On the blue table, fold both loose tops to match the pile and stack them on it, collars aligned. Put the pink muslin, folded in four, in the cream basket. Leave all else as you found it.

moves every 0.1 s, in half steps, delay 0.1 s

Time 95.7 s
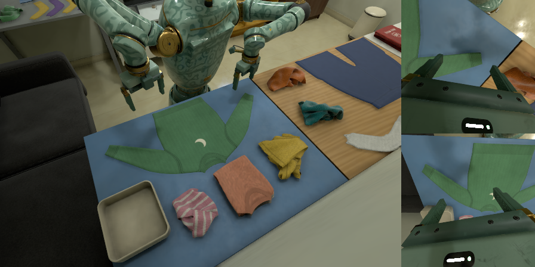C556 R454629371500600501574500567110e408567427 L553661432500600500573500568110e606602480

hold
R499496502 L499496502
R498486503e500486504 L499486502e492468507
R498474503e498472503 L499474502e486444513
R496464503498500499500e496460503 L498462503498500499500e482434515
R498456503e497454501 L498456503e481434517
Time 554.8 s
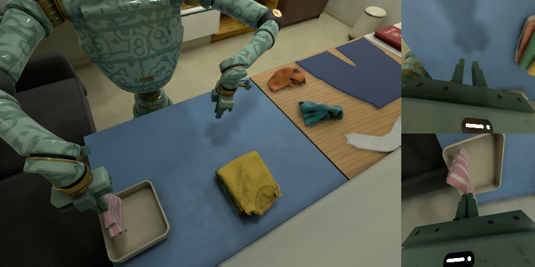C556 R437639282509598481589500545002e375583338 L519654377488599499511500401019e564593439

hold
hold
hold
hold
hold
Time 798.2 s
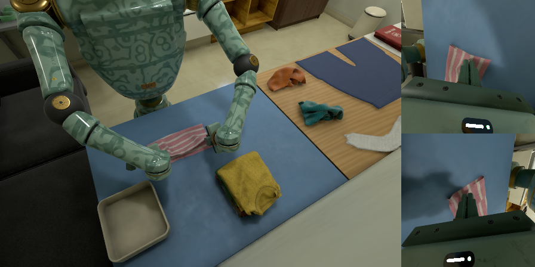C556 R456679344477580555461440570002e409602338 L512679367476580555539560430002e542615404

R503506495 L503506495503500499500
R506512490502498501500 L506510490
R507514488503498502500 L508512486503500499500
R505512491 L506512490
R503508495500500500511 L504510493500500500511
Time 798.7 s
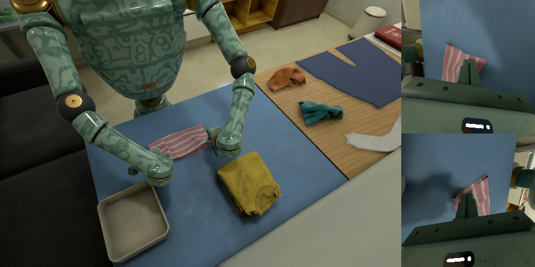C556 R457682341476578557462438569002e416605343 L513682365476579557539562431002e538615400

hold
hold
R500500500
hold
hold
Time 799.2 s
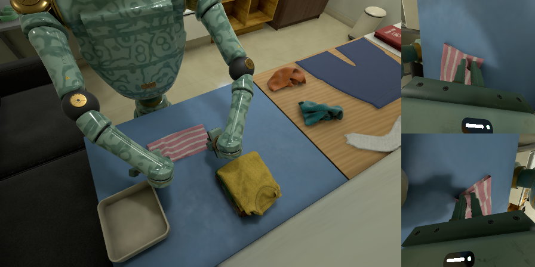C556 R457682341476579557461438569013e416605343 L513682364476579557539561431013e537616400

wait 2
R501498498 L501498498
R503498495 L501498494
R506494490498500499500 L504494489
R508490486498502499500 L509490484498500499500
R509484484497502498500e505498503 L510484483496500500500
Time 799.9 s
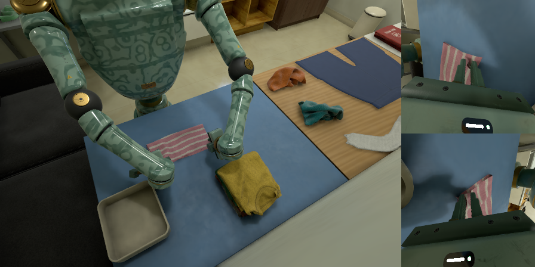C556 R459681338476579556461439569013e419605344 L515681362476579557539561431013e536615398

R510480487495500497500e492496493 L509480484494500499500
R508472486490500494500 L510472487488500498500
R510462487484502491500 L510462490481500497500
R507456492483504489500 L511456492479500497500
R505452496483504489503 L507454495478500499500
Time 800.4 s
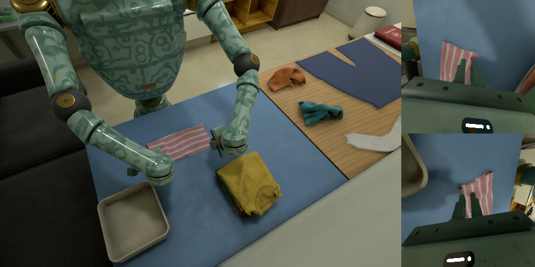C556 R461673335482586548459449576013e409600337 L517673358478586546540551424013e543611402

R505454498481508489500 L505454498478500499500e537492536
R507456504481512489500 L505456503475498500500
R508456511481514489500 L505458507475498500500
R510456519481516489500 L504456509474498502500
R511456525480516491500 L502458513476498503500
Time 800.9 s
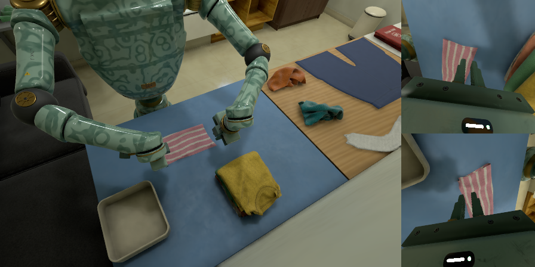C556 R463662336495595532464468588016e396592331 L519662359479595525541531414013e554609413

R511456529480516491504 L503458515477498501500
R510460531483514490500 L502462517479498500500
R510468528486512492500 L502466517481498501500
R506476522490508494500 L501476514486498501500
R504484514493504496500 L500486509493500501500
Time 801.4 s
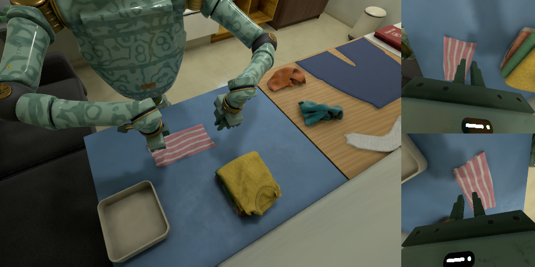C556 R466652343506598517473485595020e391585328 L519652363478597506543515411013e560606425

R501494507 L500492504497500501500
hold
hold
hold
R503498504500504500500 L500498500500502500500
R503498506500508500503 L501498498500504500504
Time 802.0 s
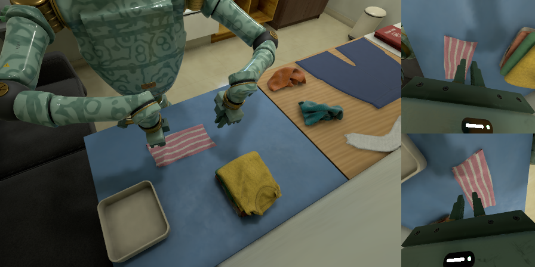C556 R466652344506599516474486596020e391585328 L519651363478597505542514411013e561606425

R506500510497514501500 L503494495497506501500
R510502515496520503503 L504492493496508503504
R513502518496526503500 L507490492496510503500
R514502519495528502503 L507490492496512503504
R514504519495530502500 L505488491496514503500
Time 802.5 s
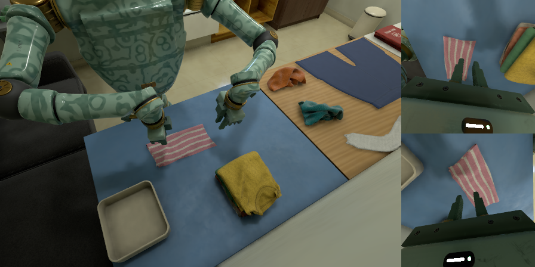C556 R469652348507599512491489599029e395583328 L521650362477597504536512407025e561606425

R513506518494530503503 L506488490496514503504
R513508518494530503500 L508490490496514503500
R513508518495530502503 L507492492496514503504
R513510518496530503500 L507492492496514503500
R512510516496530503503 L506490490496512503504
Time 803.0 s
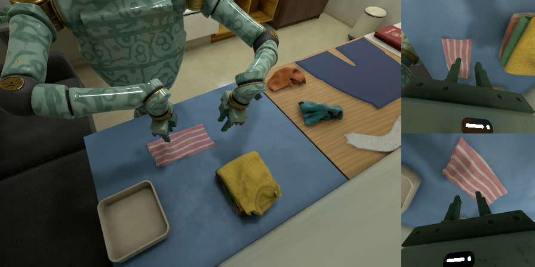C556 R472654352507600505519494598035e401581330 L522647359475597504523510403033e561605423

R512512516495532502500 L506490490495512502500
R512510516495530502503 L506492490495514502504e495506493
R510512515495530502500 L508494490496514503500e493506492
R508512514496530503500 L506494490496514503504
R508514514499530502500 L504494489496514503500
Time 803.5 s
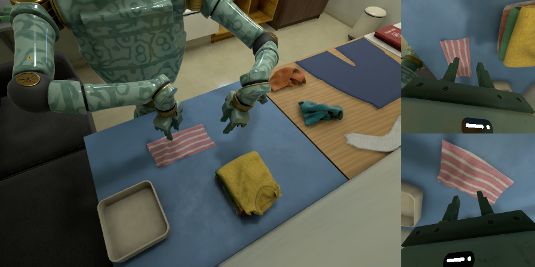C556 R475657356505600498546499589041e408581332 L524645356473596504511507401045e559606421

R510518515500530500504 L503494490498516503504
R508522514500532500500 L504492489497516505500
R507524513500532500500 L502494488495516504504
R509526512500530500500 L501494487495516504500
R509530512500530500503 L501494487497518505503
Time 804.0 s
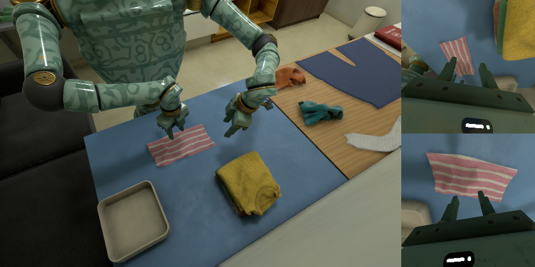C556 R478663360504600497569500572045e414583334 L525644353470595505495504400053e558606418

R508532511500530500500 L501494487498516503500
R506532510498530499500 L499496486496516503503
R504530509498528499500 L501496487495516504500
R505526507501524498500 L501496489498514503500
R503518506501518498500 L499498493499508502500
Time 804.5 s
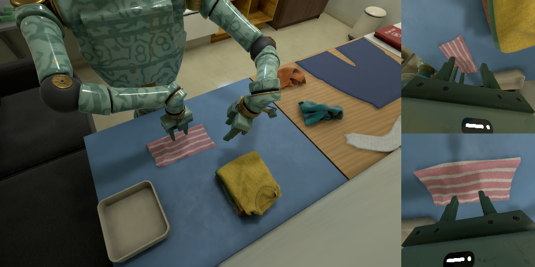C556 R479671362502600495586500551048e418588337 L526643349467594507480501402059e556605414

R503512504500510500503 L498498495499504502500
R502504501500504500500
hold
hold
R497500501
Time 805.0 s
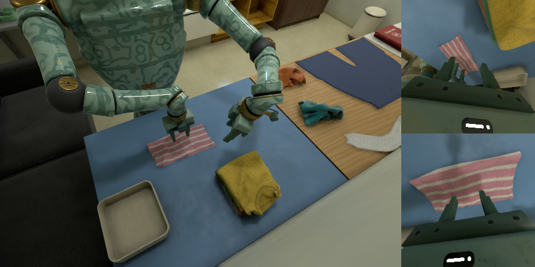C556 R480674363502600496589500545051e418589338 L526643348466594508477500403059e556605413

hold
hold
hold
R500504500
R500510500
R500522500
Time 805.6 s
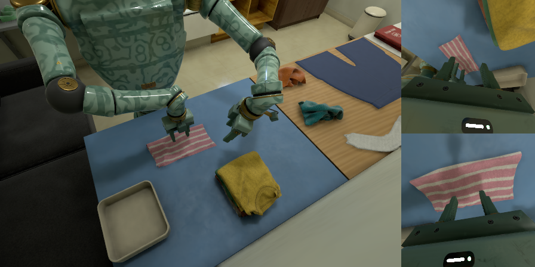C556 R480675363502600496589500545051e418590338 L526643348467594508478500403059e556605413

R498532499
R498536499
R498534499
R498524499
R498514499
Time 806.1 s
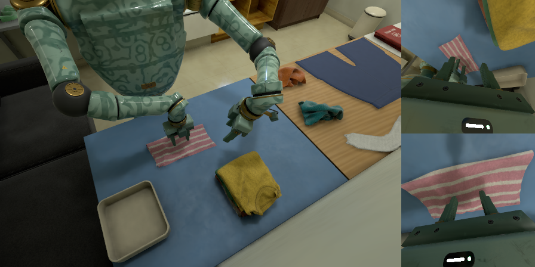C556 R480683362502600496589500545051e418596340 L526643348467594508478500403059e556605413

R500506500
hold
hold
hold
R497500501
R497502501
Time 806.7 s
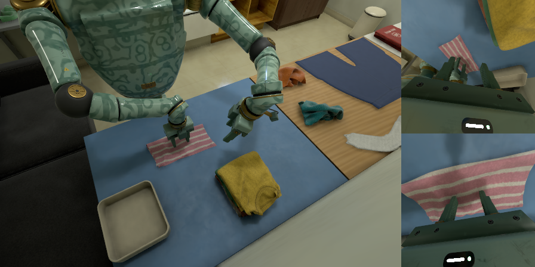C556 R480684362503600496589500545051e418597340 L526643348466594508478500403059e556605413

R500504500
R500506500
hold
R500504500
R500504500
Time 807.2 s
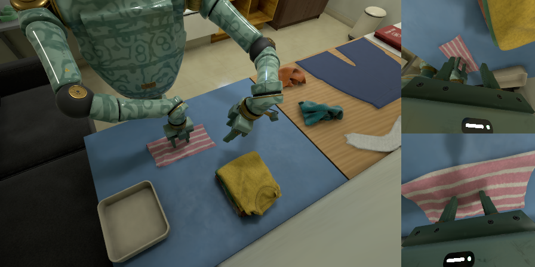C556 R480686362503600496589500545051e418597340 L526643348466594508478500403059e556605413

R500504500
R499504502498500499495
R499504502
R499504502
R500504500
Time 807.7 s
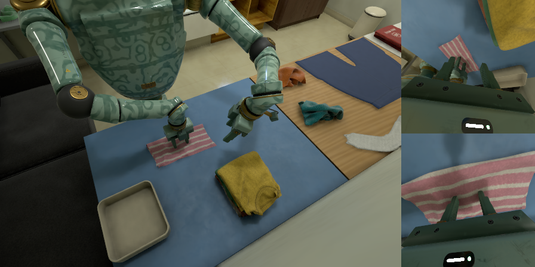C556 R480687362503600495589500545046e418598341 L526643348467594508478500403059e556605413

hold
hold
hold
hold
hold
hold
hold
hold
hold
hold
hold
hold
hold
hold
hold
hold
hold
hold
hold
hold
hold
hold
R500506500
R500504500
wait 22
R500504500500500500493
hold
hold
hold
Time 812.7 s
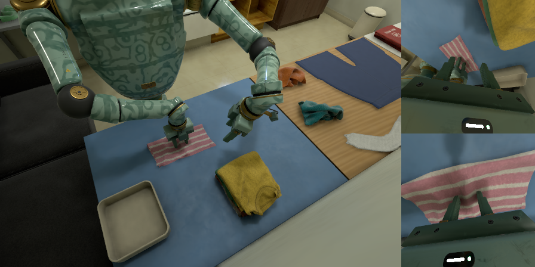C556 R480687362503600495589500545039e418598341 L526643348467594508478500403059e556605413

R499504502500500500496
hold
hold
hold
R498504499500500500495
hold
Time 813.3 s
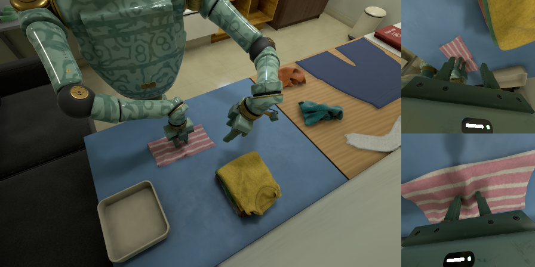C556 R480687362503600495589500545030e418598341 L526643348467594508478500403059e556605413

hold
hold
R500504500500500500495
hold
hold
hold
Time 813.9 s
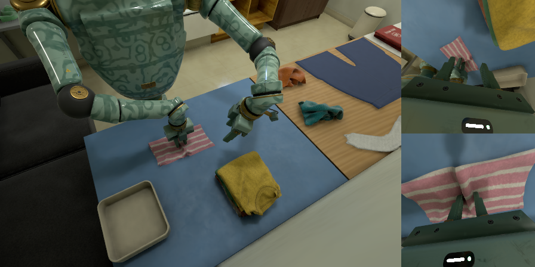C556 R480687362503600495589500545026e418598341 L526643348467594508478500403059e556605413

R499504502500500500496
hold
hold
hold
R497504501500500500495
hold
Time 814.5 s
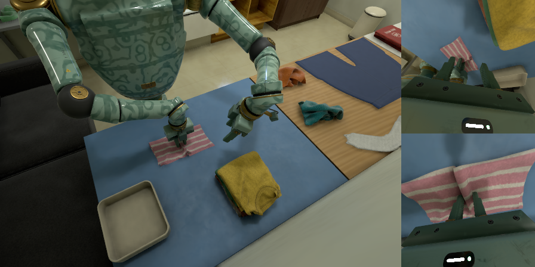C556 R480687362503600495589500545017e418598341 L526643348467594508478500403059e556605413

hold
hold
R500506500500502500495
hold
R498504499
hold
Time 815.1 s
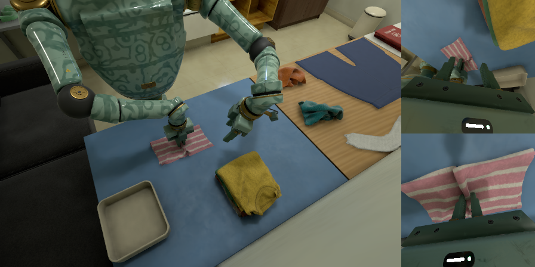C556 R480687362503600495590500544013e418598341 L526643348467594508478500403059e556605413

R500504500500500500496
hold
hold
hold
R497504501500500500495
R497504501500500500495
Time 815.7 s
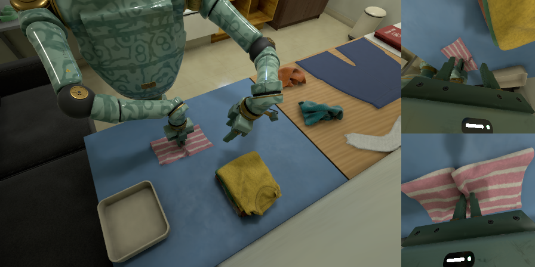C556 R480687362503600495590500545003e418598341 L526643348467594508478500403059e556605413

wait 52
R500500500
R497500501
R497494501
R497488501499500502500
R500482500
R500482500
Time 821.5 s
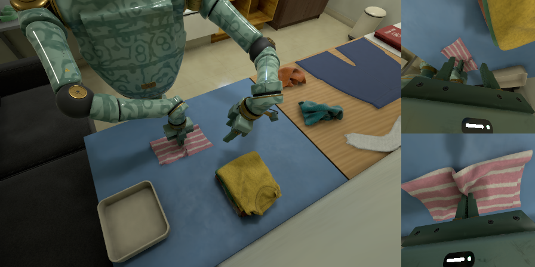C556 R480684362502600495590500545003e418597340 L526643348466594508478500403059e556605413

R499482502
R499482502
R500482500
R500484500
R499484502500498500500
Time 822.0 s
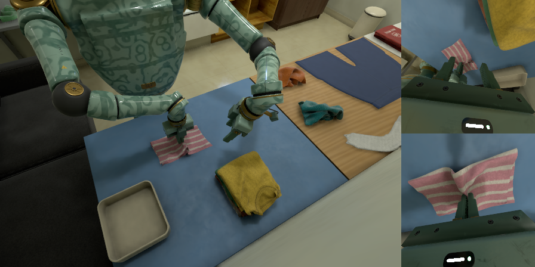C556 R480680362502600495590501545003e418594339 L526643348466594508478500403059e556605413

R497484501
R499486502
R499492502
hold
R500498500
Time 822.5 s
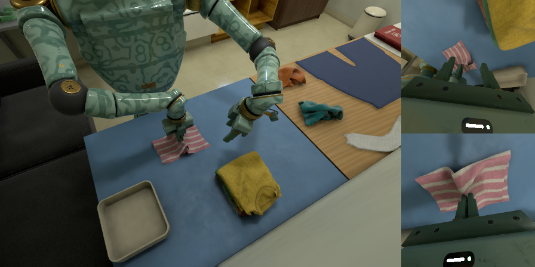C556 R479677362502600495589500545003e418592338 L526643348466594508478500403059e556605413

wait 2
R500496500
R499492502
R499484502
R500478500
R500474500
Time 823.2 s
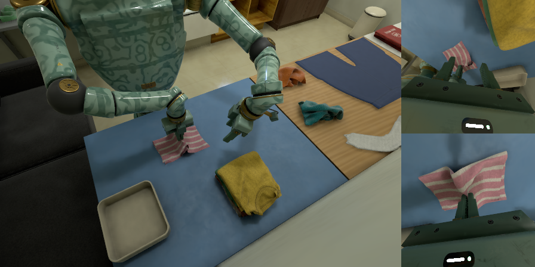C556 R479674362502600495589500545003e418590338 L526643348466594508478500403059e556605413

R499470502
R499468502
R499468502
R500470500
R500470500
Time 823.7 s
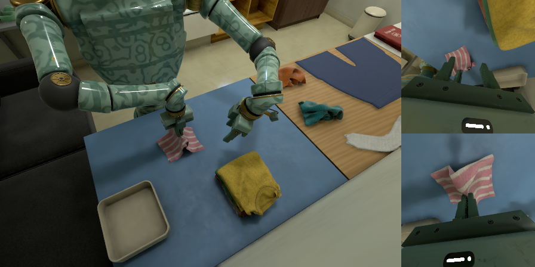C556 R479666362502600495589500545003e417584336 L526643348466594508478500403059e556605413

R500470500
R500468500
R499468497500502500500
R498468495
R498470492
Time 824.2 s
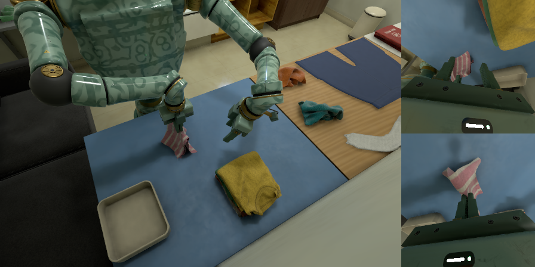C556 R479658362502600495590500545003e417578335 L526643348466594508478500403059e556605413

R497472489
R498474487
R497476485
R496480482
R496484482
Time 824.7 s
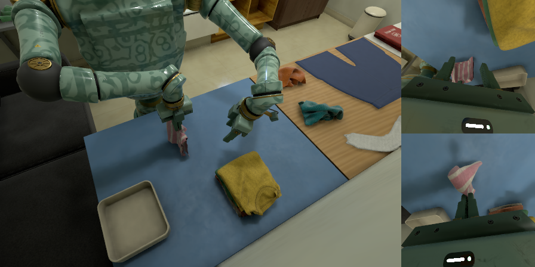C556 R479652358502600495590500545003e414574333 L526643348466594508478500403059e556605413

R498490487
R499494490
hold
hold
hold
